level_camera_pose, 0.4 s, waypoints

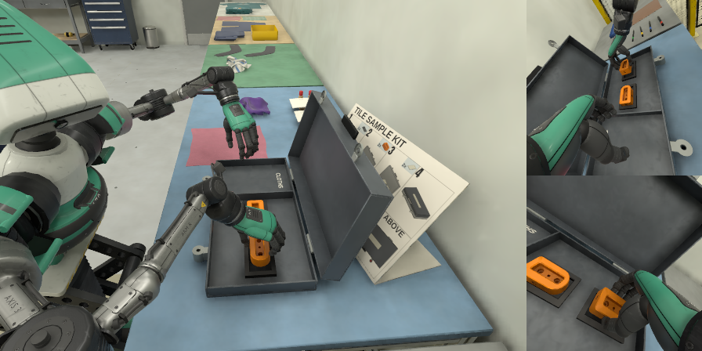R -5 565 518, 0 99 13, 99 -1 10, 42, tips 15 17 124, 22 74 125, 4 74 126, -13 75 122, -27 70 109. L -77 479 806, 0 100 -1, -56 1 83, 64, tips 15 -7 125, 21 -86 126, 4 -86 125, -12 -87 122, -28 -89 109. Base. Camera 627, 0 58 81, 100 0 0
R499641380500599513599499510042t500500500i500500500m500500500r500500500l500500500 L481620452500600499444501583064t500500500i500500500m500500500r500500500l500500500 B500500500

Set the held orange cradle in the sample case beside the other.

R499645379500599515599499510028t500526494i499484496m500492497r500497499 Lm500500501
